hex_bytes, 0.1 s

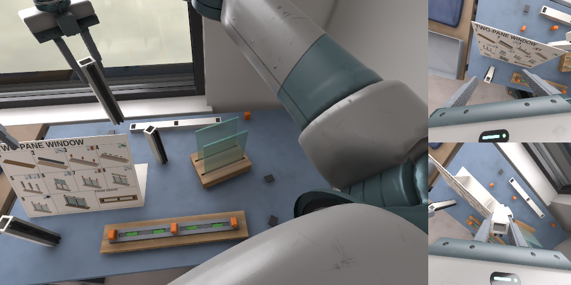R -322 349 476, 0 100 1, 73 -1 68, 40. L -535 404 255, 0 100 0, 86 0 50, 128. Base. Head -30 54. Camera 805, 0 81 59, 100 0 0

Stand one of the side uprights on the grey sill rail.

7427127EA80A7FE733C4F800800800800800800000800800800800800
